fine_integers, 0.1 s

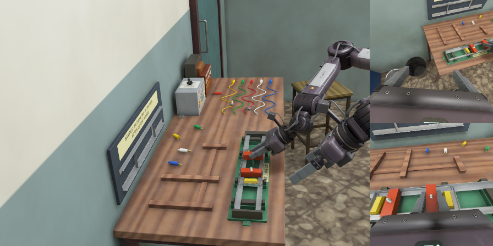R 570 45 57, 76 27 -58, 34 -94 0, 26. L 267 438 302, 68 5 -73, -1 -100 -8, 110. Base. Camera 22 1284 854, 51 -74 -44, -85 -52 -9
57048,4522,5663,-26272,-4594,-13458,2579,26657,43827,30176,-28599,525,-11176,11000,0,0,0

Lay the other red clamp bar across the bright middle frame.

57149,4548,5944,-26250,-4572,-13476,0,26638,43825,30190,-28579,532,-11183,11000,15,-5,-1
